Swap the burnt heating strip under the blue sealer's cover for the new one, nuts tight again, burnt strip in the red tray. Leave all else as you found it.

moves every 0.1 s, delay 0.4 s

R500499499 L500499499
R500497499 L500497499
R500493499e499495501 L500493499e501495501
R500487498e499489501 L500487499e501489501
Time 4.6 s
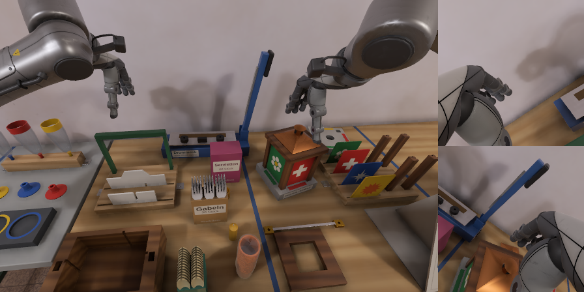C541 R548561350500600500489500599104t509490633i525612635m507613635r489613631e631538308 L436560373500600500511500401104t509510633i525388635m506387635r489387631e371545300 E494540

R500481498e499484501 L500481498e501484501
R499478498e498482502 L500478498e501482502
R499478499e498482502 L499478499e501482502
R500482500e499485502 L499482499e501484501
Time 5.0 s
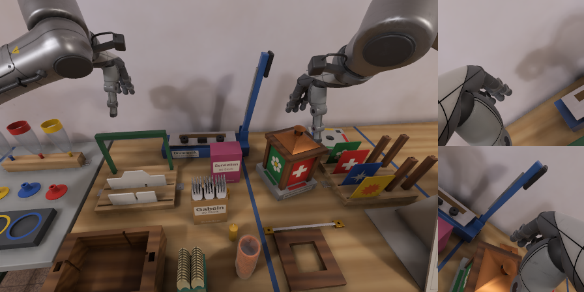C541 R548560350500600500489500599104t509490633i525612635m507613635r489613631e631538307 L436559373500600500511500401104t509510633i525388635m506387635r489387631e372544300 E494540

R500481500e500483501 L500481499e500482501
R500479499e499480501 L501479499e501480501
R500478498e499481501 L500478498e501481501
R500481498e499484502 L499482498e501484501
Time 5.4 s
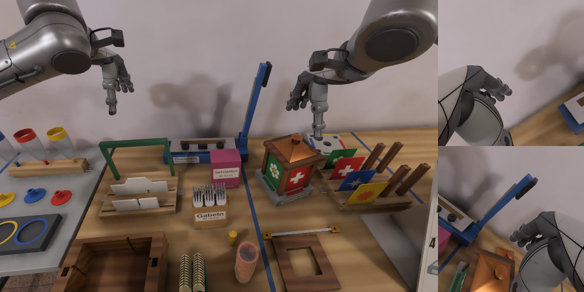C541 R548559350500600500489500599104t509490633i525612635m507613635r489613631e631537308 L436558373500600500511500401104t509510633i525388635m506387635r489387631e372544300 E494540

R499481499e499482502 L499481499e501483501
R499478499e499479501 L500478499e501479501
R500480499e499482501 L500479499e501481501
R500482498e499484501 L500482499e501484501
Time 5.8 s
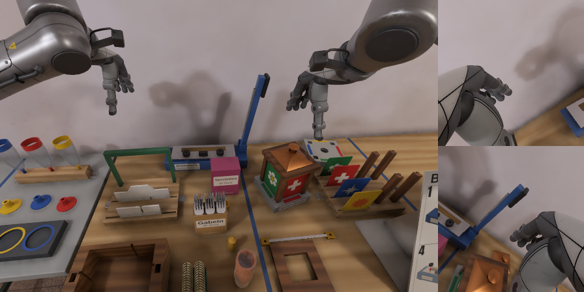C541 R548559350500600500489500599104t509490633i525612635m507613635r489613631e631537308 L436558373500600500511500401104t509510633i525388635m506387635r489387631e372544300 E494540

R500484499e499486501 L500484499e501485502
R500484499e499486502 L500484499e501486501
R500481499e499483502 L500481498e501483501
R500476498e499478501 L500477498e501479501
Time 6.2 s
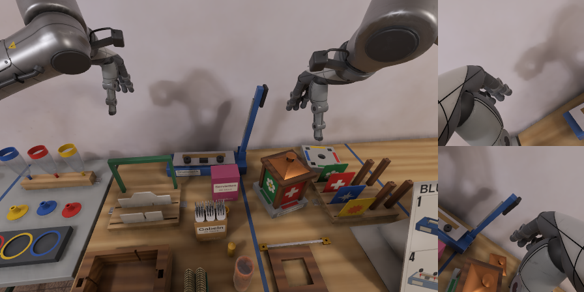C541 R548559350500600500489500599104t509490633i525612635m507613635r489613631e631537308 L436558373500600500510500401104t509510633i525388635m506387635r489387631e372543300 E494540

R499477498e499479501 L499477498e501479501
R499481499e499483502 L499481499e501483501
R500484499e500484501 L500484499e501484501
R500487499e501485500 L500487499e500485500
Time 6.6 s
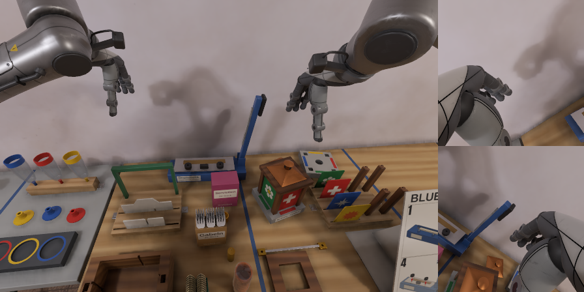C541 R548560350500600500489500599104t509490633i525612635m507613635r489613631e631537308 L437559372500600500510500401104t509510633i525388635m506387635r489387631e372544300 E494540

R500492498 L500492499
hold
hold
hold
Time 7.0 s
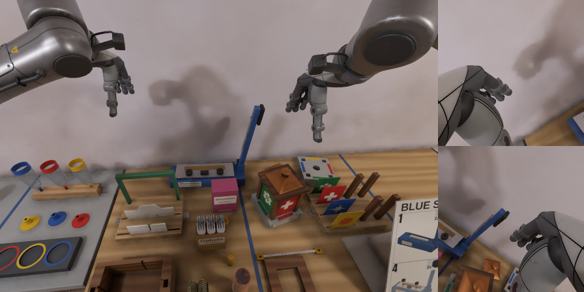C541 R548561350500600500489500599104t509490633i525612635m507613635r489613631e631538307 L437560373500600500510500401104t509510633i525388635m506387635r489387631e371545300 E494540

hold
hold
B499496500
B495486502
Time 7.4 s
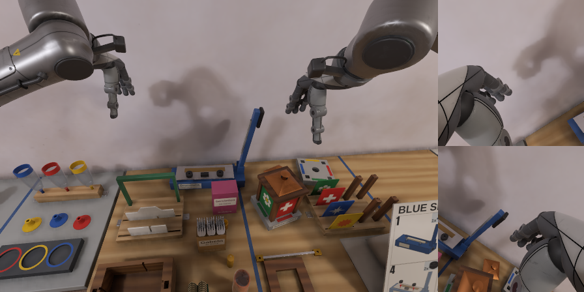C541 R548561350500600500489500599104t509490633i525612635m507613635r489613631e631538307 L436560373500600500511500401104t509510633i525388635m506387635r489387631e371545300 E494540

B490471504
B486458506
B484449506
B483446507
B483449507
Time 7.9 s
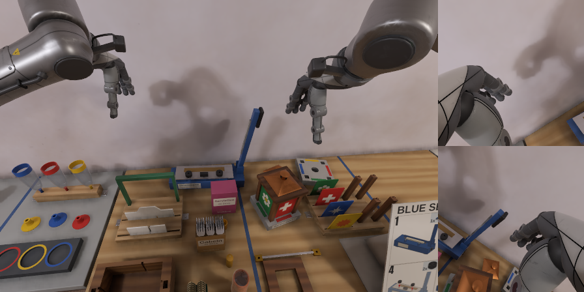C541 R548561350501600500489500599104t509490633i525612635m507613635r489613631e635538306 L437561373501600499510499401104t509510633i525388635m506387635r489387631e376545298 E494540

L496501500 B486457506
B490470504
B495485502
hold
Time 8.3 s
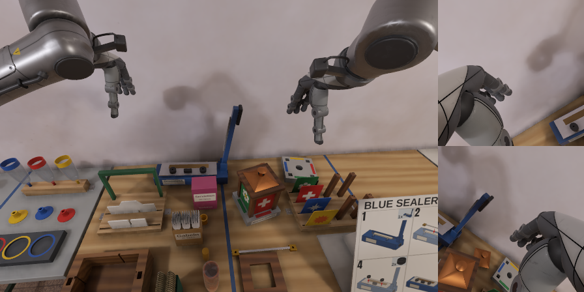C541 R548561350500600500490500599104t509490633i525612635m507613635r489613631e632538307 L436560373500600500510500401104t509510633i525388635m506387635r489387631e373545299 E494540

hold
hold
hold
hold
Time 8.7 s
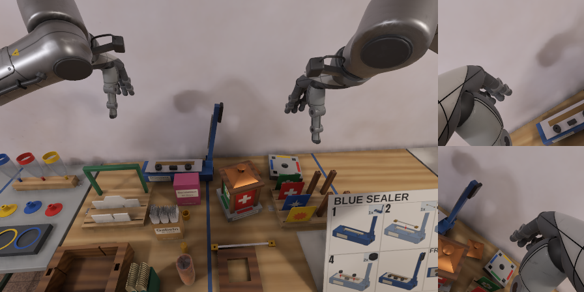C541 R547561350500600500489500599104t509490633i525612635m507613635r489613631e629538309 L435560373500600500511500401104t509510633i525388635m506387635r489387631e369545300 E494540

hold
hold
hold
hold
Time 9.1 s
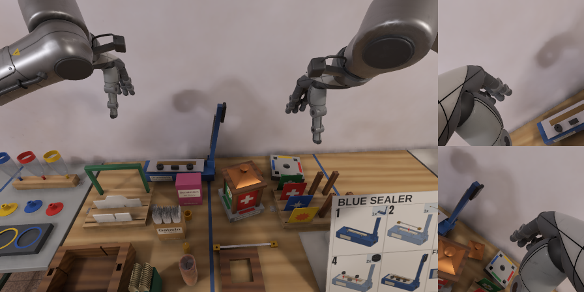C541 R548561350500600500489500599104t509490633i525612635m507613635r489613631e632538307 L437560373500600500510500401104t509510633i525388635m506387635r489387631e372545300 E494540

hold
hold
Lr499514501
Lr498542493
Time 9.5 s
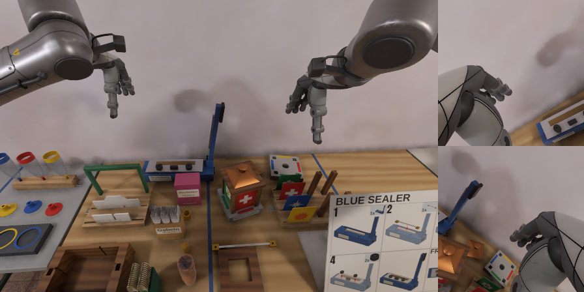C541 R548561350500600500489500599104t509490633i525612635m507613635r489613631e631538307 L437560373500600500511500401104t509510633i525388635m506387635r489387631e372545300 E494540

Li501500500r500564464
Lr501549446
Lr502523456
hold
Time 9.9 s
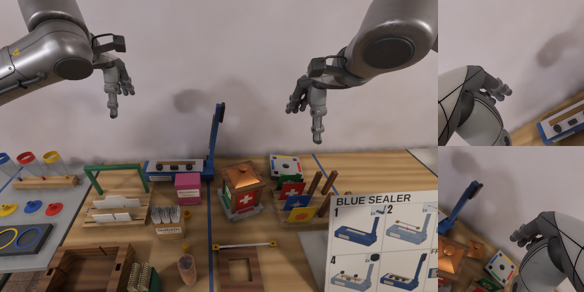C541 R548561350500600500489500599104t509490633i525612635m507613635r489613631e631538307 L437560373500600500510500401104t509510633i525388635m506387635r488397632e371545300 E494540

Lr501501493
Lt500497501i500501501m500501500r500499494
L504506503499504500500t501494501i500505501m500504500r500499496
L510516510498510500500t501491501i500508501m500508500
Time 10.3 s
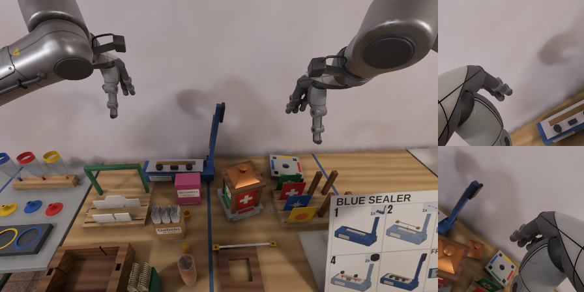C541 R548561350500600500489500599104t509490633i525612635m507613635r489613631e631538307 L437560373500600500511500401104t509510633i526388635m506387635r489457578e371545300 E494540

L512526514497515500500t502490500i500509500m500510500
L510532515497518500500t502491499i500503498m500510500
L507536513498519500500t501491500i500501498m500510500
L503538511499518500500t501491500i500503499m500510500
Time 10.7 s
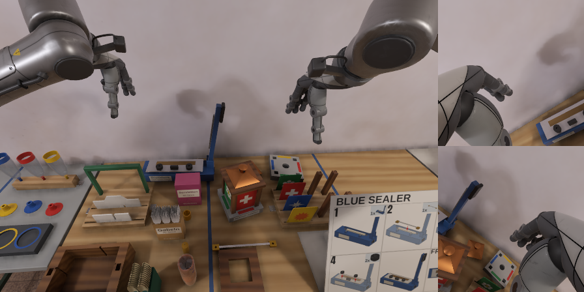C541 R548561350500600500489500599104t509490633i525612635m507613635r489613631e631538308 L438562374500600498506498400097t509505634i526394637m506390635r489456572e373547301 E494540

L501541510500518500500t502490500i500507500m500511500
L499543509500519499500t502490500i500510500m500511500
L497544509501519499500t502490500i500510500m500511500
L496544508501518500500t501493500i500510500m500505500
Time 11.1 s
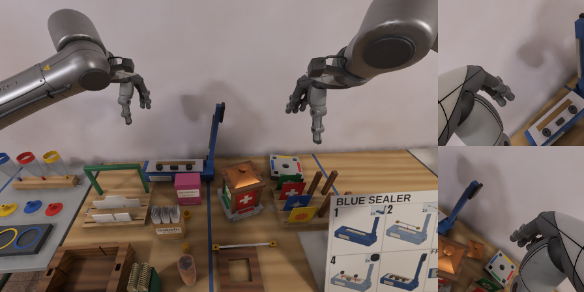C541 R548561350500600500489500599104t509490633i525612635m507613635r489613631e631538307 L442576380498600494480494402075t511493634i525400636m506404635r489456572e374555302 E494540

L496544508500518500500t500498500i500510500m500505500
L496544508500519500500t500498500i500505500
L496543508501519499500t500501500m500501500
L497542508501518499500t501488498i500506499m500506499r500500498
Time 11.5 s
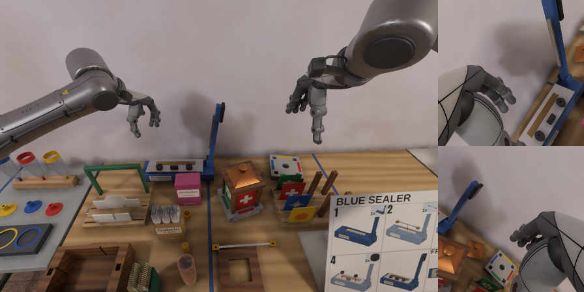C541 R548561350500600500489500599104t509490633i525612635m507613635r489613631e631538307 L441595385497600495454494411050t513481634i525412636m506418635r489456572e374565300 E494540

L497541507501518499500t500499500i500502500m501500500r500500499
L497539507501519499500
L497535506502518499500r500500501
L498530505502517499500m500499500
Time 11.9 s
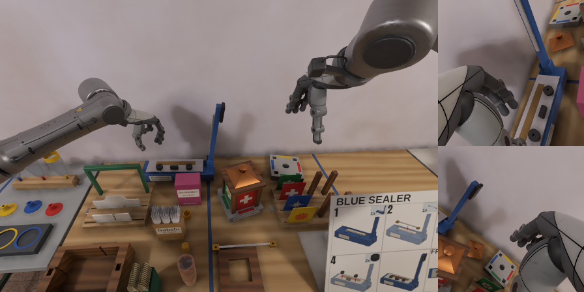C541 R548561350500600500489500599104t509490633i525612635m507613635r489613631e631538307 L440614389496600495431494428043t514479634i525419636m506421635r489456572e377573300 E494540

L499525504502517498500
L500519503502516497500
L500511501501511498500
L500503500501505499500
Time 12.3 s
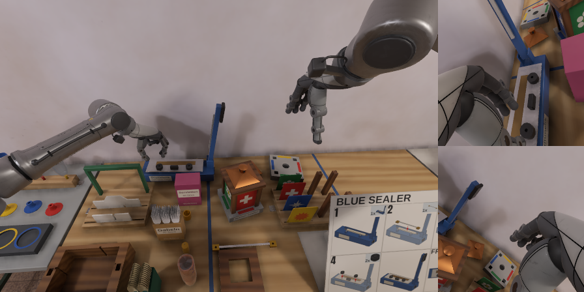C541 R548561350500600500489500599104t509490633i525612635m507613635r489613631e631538307 L439631392497600498414496448040t514477634i525421636m507421635r489456571e382579303 E494540

hold
hold
hold
hold
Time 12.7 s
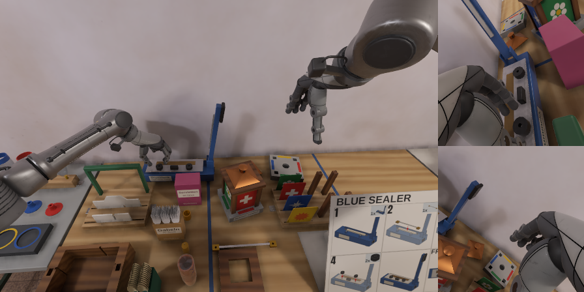C541 R548561350500600500489500599104t509490633i525612635m507613635r489613631e631538307 L439638394500600500406500466041t514478634i525421636m507421635r489456571e387581305 E494540

L500499498
L500498498
L500498498
hold
hold
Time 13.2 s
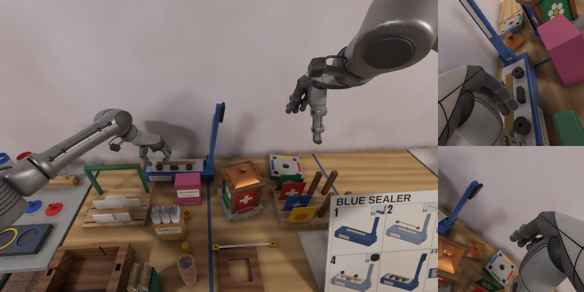C541 R548561350500600500489500599104t509490633i525612635m507613635r489613631e631538307 L439638394500600500406500466041t514478634i525421636m507421635r489456571e386581305 E494540

L500505498t500499500i500502500
L500511498t501496500i500505500m500504500e505502503
L500513499i500503500m500502500
L500509499t501487498i499506499m499506499r500500498
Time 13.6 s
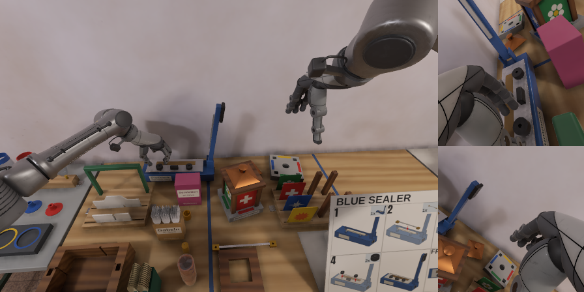C541 R548561350500600500489500599104t509490633i525612635m507613635r489613631e631538307 L439638394500600500406500466041t514478634i525421636m507421635r489456571e386581305 E494540

L500505498t500499500i500501500m500502500r500501500
Lt500495499i500504499m500504499r500500499
Lt499504501i501499500m500500501r500500501
L500499499t500502501i500501500m500500501
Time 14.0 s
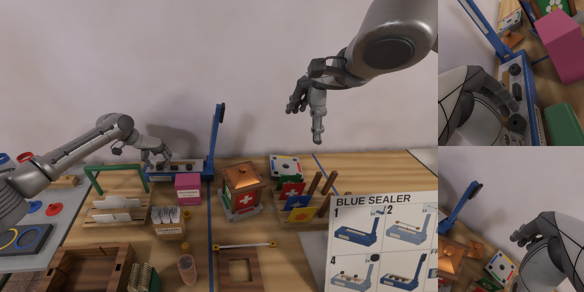C541 R548561350500600500489500599104t509490633i525612635m507613635r489613631e631538307 L439643394500600500406500466031t515472634i525426636m507424635r489456571e387583305 E494540

Lt500499501i500504501m500503501
Lt501494500i500508500m500508500
Lt502490500i500508500m500510500
Lt501495500i500500499m500500499
Lt501491497i499506498m500505497r500500499
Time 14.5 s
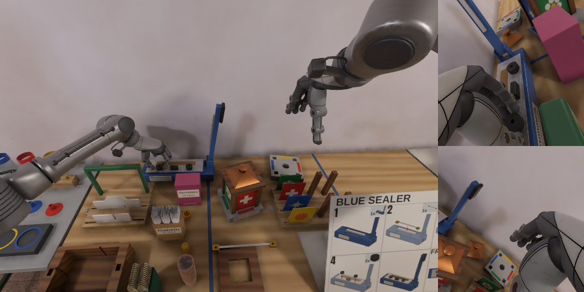C541 R548561350500600500489500599104t509490633i525612635m507613635r489613631e631538307 L439643394500600500406500466027t515471634i525428636m507427636r489457571e387583305 E494540

Lt502480493i498512496m499511495r500500497
Lt503473489i497517494m499516493
L500499499500497500500t502474490i497516495r500500497
L499499499500479501500t503473490i497516495m500515494r500500497
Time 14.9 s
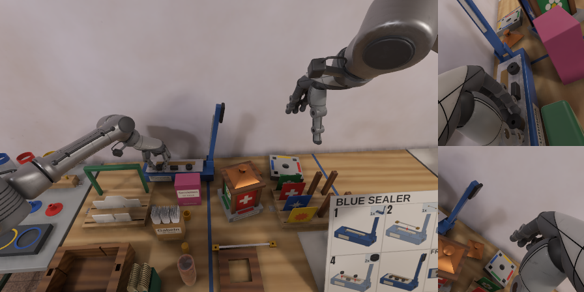C541 R548561350500600500489500599104t509490633i525612635m507613635r489613631e631538307 L439643394500600500406500466021t516467635i526431636m507429636r489457571e387583305 E494540

L499499498500461501500t502473490r500500497
L499499498500452500500t502473489r500499497
L500499498501450499500t502473489r500499497
L500499498501449500500t502474489r500499497
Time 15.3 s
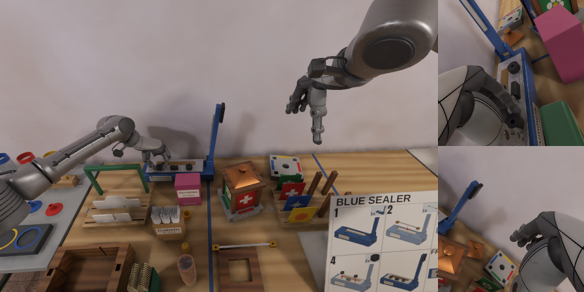C541 R548561350500600500489500599104t509490633i525612635m507613635r489613631e631538307 L439643393499600500411499455018t516466634i526432636m506432635r489457567e385584303 E494540

L500499499501448500500t502474490r500499497
L500499499501447500500t502474490i497517494
L500499499501447501500t502473490r500499498
L500499499500447501500t502473489r500499499
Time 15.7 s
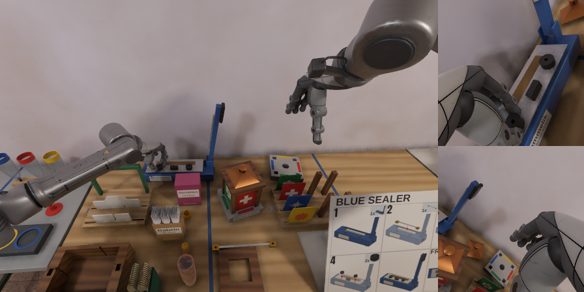C541 R548561350500600500489500599104t509490633i525612635m507613635r489613631e631538307 L439643393500600499462499407018t516465634i526432636m507431636r489455563e382592295 E494540

L500499499500447501500t502473489m499513494
L500499499500447501500t502473489r500499500
L500499499500448501500t502476492i497513496m500511496
L499499499499457501500t501490497i499505498m500504498e547496521
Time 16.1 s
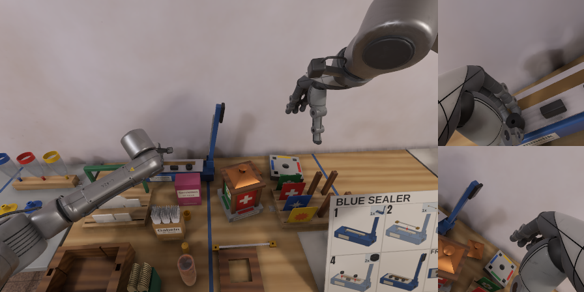C541 R548561350500600500489500599104t509490633i525612635m507613635r489613631e631538307 L439643393501600500538499407018t516466634i527433636m507432635r489454560e396605298 E494540

L499499498499472502500t500499500i500499500m501500500r500501500
L499499498500502501500t500500499m500499500
L499499498500533501500t500500499i500499500m500499500
L498499498500549500500i500499500m500499500e450498482
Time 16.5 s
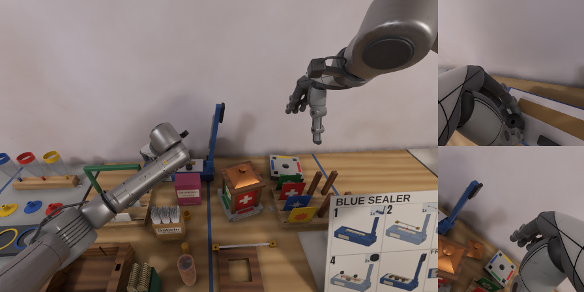C541 R548561350500600500489500599104t509490633i525612635m507613635r489613631e631538307 L439643394501600500589499455018t516467634i527433636m506432635r489453560e417607306 E494540

L498499498500553500500t500501500i500498500m500498500
L499499499500554499500t499505501i500494500m500494500r500501502
L500499499500554499500i499495500m500496500r500501506e453482484
L499498499500554499500t500503501r500502508
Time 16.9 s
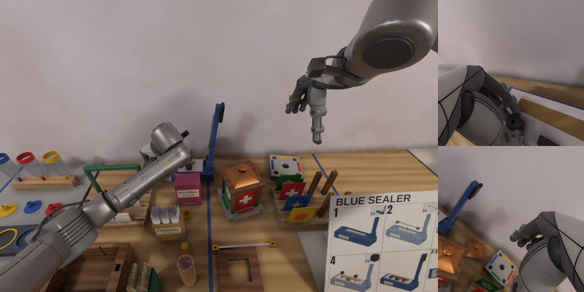C541 R548561350500600500489500599104t509490633i525612635m507613635r489613631e631538307 L439643393499600500571500429023t515469634i527431636m506430636r489454560e408607302 E494540

L498498499500554499500r500501506
L499497499500554498500t500499500r500501505
L499498499500553498500i500501500
L498497500500552498500
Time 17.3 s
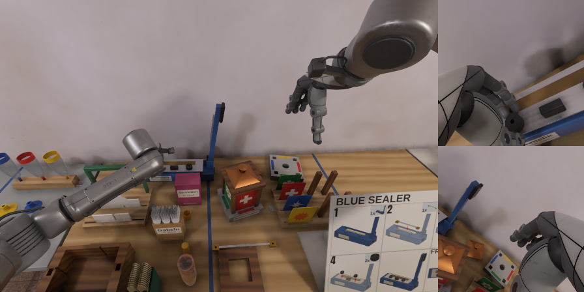C541 R548561350500600500489500599104t509490633i525612635m507613635r489613631e631538307 L439643393498600499500499400032t515474635i526425636m507425636r489456566e388600295 E494540

L498497501500551499500
L500497501500551499500
L502497500499552498500t500498500i500503500m500501500
L502496499499544498500t501494500i500502500m500505500
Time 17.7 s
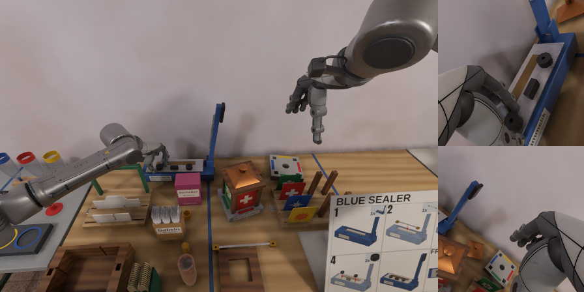C541 R548561350500600500489500599104t509490633i525612635m507613635r489613631e631538307 L439644393498600499430498429031t515473635i526426636m507425636r489457571e381585299 E494540

L502496498500530499500t501491500m500508500
L501497498500502500500t501494500m500510500
L499498498500470500500t500498499i499503499m500502499
L498499498500453500500t501486496i499508498m500505497r500500499
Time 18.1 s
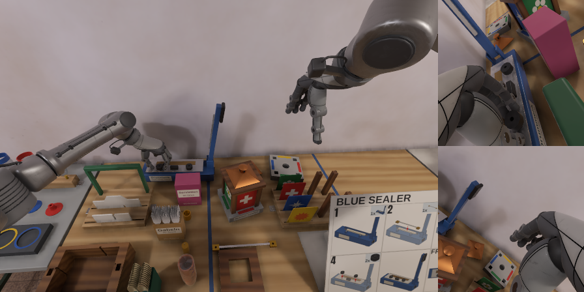C541 R548561350500600500489500599104t509490633i525612635m507613635r489613631e631538307 L439643394500600500400500497025t515469635i526427636m507428636r489457571e394579311 E494540

L498499497500449500500t503476491i498513496m500510494r500500497
L501499497501449499500t503472489i498515496m499516493e480522473
L502499498502449499500t502474490r500500497
L501498499502449499500t502474490r500500497e505536483
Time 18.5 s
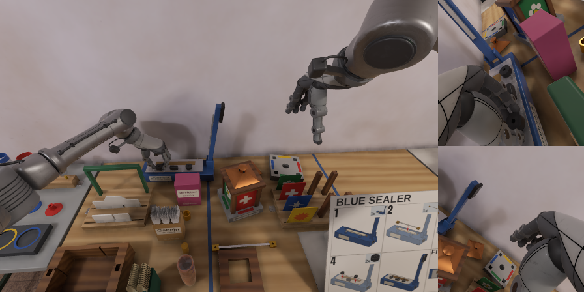C541 R548561350500600500489500599104t509490633i525612635m507613635r489613631e631538307 L439643394499600499407499464021t516467634i526429635m507429636r489457571e387581305 E494540

L501498499501448500500t502474490r500500497
L501498499501446500500t502473489r500499497
L501498500501446501500t502474489i498514495r500499497
L501498500501446501500t502474489r500499497
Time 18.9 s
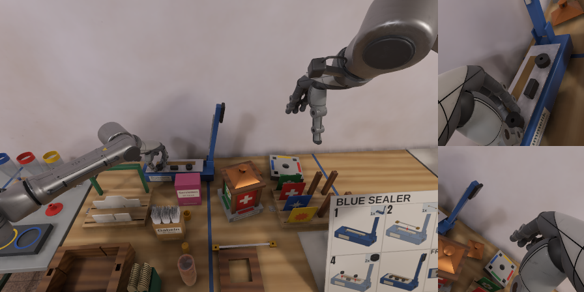C541 R548561350500600500489500599104t509490633i525612635m507613635r489613631e631538307 L439643393500600499455499411018t516465634i526431635m506430635r489457567e382592295 E494540

L501498500501446501500t502473489m500513494r500499497e548515520
L500498500500446501500t502473490m500512495e549504524
L500498500500447501500t502473490r500499499
L500498500500454501500t501486496i498506498m500506498
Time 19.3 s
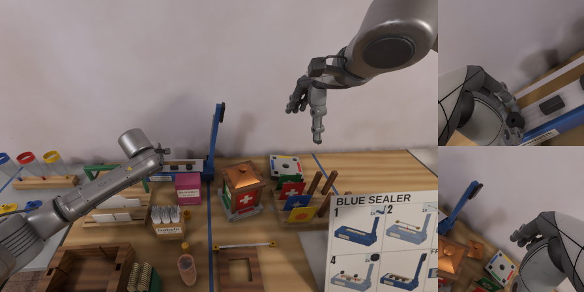C541 R548561350500600500489500599104t509490633i525612635m507613635r489613631e631538307 L439643393501600499532499405017t516466634i527431635m506432635r489456563e395604297 E494540

L500498500500466501500t500499500i500499500m500499500r500501501
L499498500500480501500t500500499r500501501e522493512
Li500499500m500499500
L499498499500498501500t500500499i500499500
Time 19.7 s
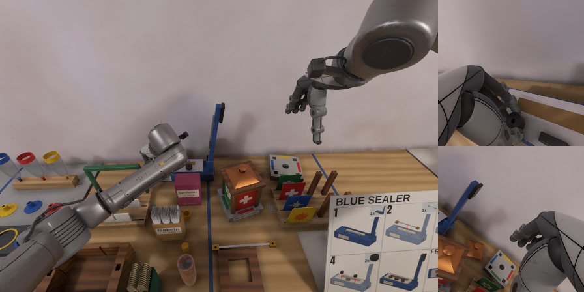C541 R548561350500600500489500599104t509490633i525612635m507613635r489613631e631538307 L439643393501600500587499452018t516466634i527432635m506433635r489454561e415607305 E494540

Li500498500m500499500
Lt499503500i500495500m500495500
Lt499505500m501494500r500501505
Li499498500m501496500r500501506
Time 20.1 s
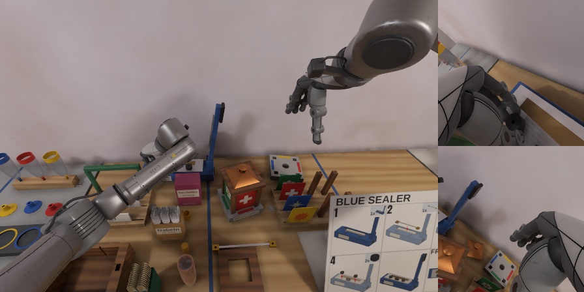C541 R548561350500600500489500599104t509490633i525612635m507613635r489613631e631538307 L439643393500600500595500468022t515469634i527430635m505431635r489455562e420605308 E494540

L499499499500514500500t500502500m501499500r500501506
L498500499500535500500r500500505
L498500499500549500500
L498500498500553499500e446494480
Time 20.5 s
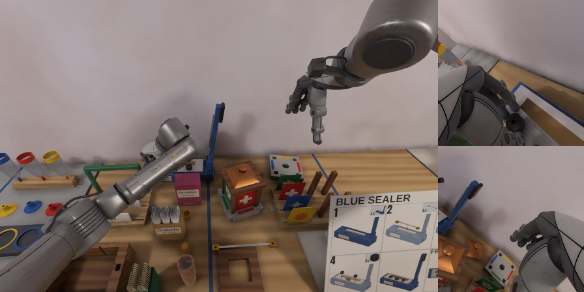C541 R548561350500600500489500599104t509490633i525612635m507613635r489613631e631538307 L439643394500600500595500468032t515473634i527425635m506425635r489456566e420605308 E494540

L498499498500553499500r500500501
L499499498500554499500
L499499498500554499500e458477487
L499499498500553498500
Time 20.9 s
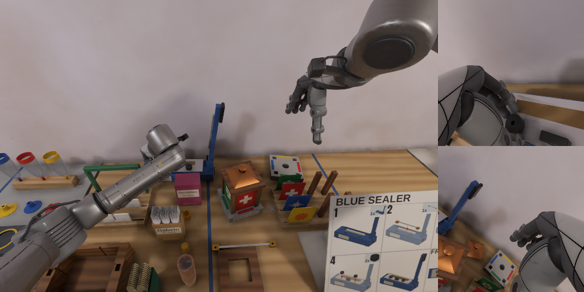C541 R548561350500600500489500599104t509490633i525612635m507613635r489613631e631538307 L439643394499600500558500419032t515473634i526426635m507426635r489457571e403605301 E494540

L498498499500553498500
L498497500500552498500
L498498500500551498500
L499498500500550499500
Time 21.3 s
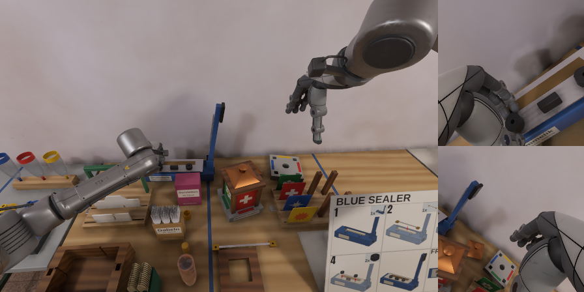C541 R548561350500600500489500599104t509490633i525612635m507613635r489613631e631538307 L439643393498600499484499401032t515473634i526426635m507426635r489457571e385596295 E494540

L499497500500550499500
L500497500499552499500
L502497499499547498500t500498500i500499500m500503500
L503497498499535498500t501495500m500506500
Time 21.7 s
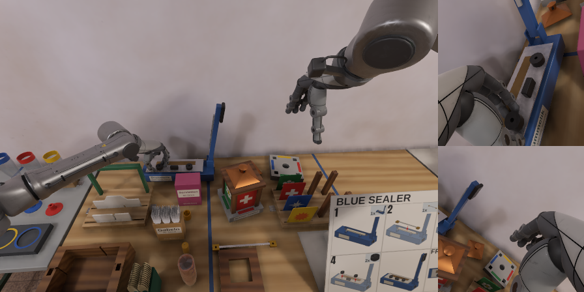C541 R548561350500600500489500599104t509490633i525612635m507613635r489613631e631538307 L439644394498600500421498439032t515473634i526426635m507426635r489457571e382582301 E494540

L501498498500511499500t501492501m500509500
L499498498500479501500t502490501m500510500
L498499497500457501500t501494500m500501500
L498499497500450500500t500495498i499503500m500504498r500500499
